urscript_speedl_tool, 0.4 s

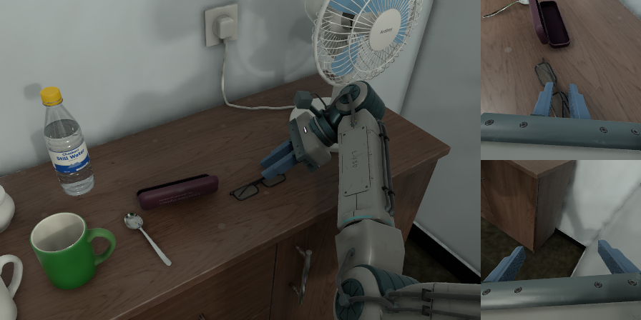R 900 492 639, -72 50 49, 38 -30 87, 110. L 62 555 639, -75 67 -5, -7 0 100, 23. Camera 592, 1 64 77, 100 -1 0

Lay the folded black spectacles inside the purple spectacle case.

speedl(in_tool([0.000, 0.000, 0.000, 0.00, 0.00, 0.00]), a=5) # right
rq_move(0) # right
speedl(in_tool([-0.016, -0.002, 0.030, 0.00, 0.00, 0.00]), a=5) # left
rq_move(203) # left
